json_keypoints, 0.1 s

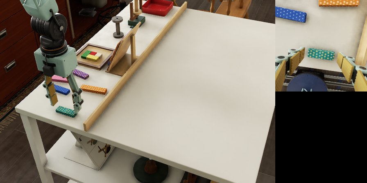R 660 -138 848, 1 0 -100, -9 -100 0, 96. Base. Camera -192 -751 1716, 73 27 -63, 33 -94 -2
{"arm": {"points": [659.5, -138.5, 968.2, 665.6, -80.5, 848.5, 655.0, -195.5, 847.9]}, "base": [0.0, 0.0, 0.000]}

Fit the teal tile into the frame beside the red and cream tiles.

{"arm": {"points": [660.0, -138.4, 968.3, 665.9, -80.6, 848.5, 655.0, -195.7, 848.2]}, "base": [0.0, -0.1, 0.000]}
